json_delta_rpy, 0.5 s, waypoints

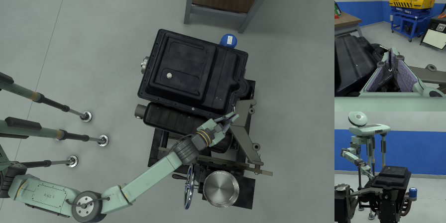R 513 831 1018, -2 94 -34, 100 2 0, 4. Camera 476 552 1885, -14 9 -99, 56 83 0

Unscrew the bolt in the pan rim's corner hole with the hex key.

{"arm": {"position": {"x": 2.0, "y": -0.2, "z": 3.3}, "rotation": {"roll": 0.9, "pitch": 0.1, "yaw": 11.7}, "grip": 0.00}}
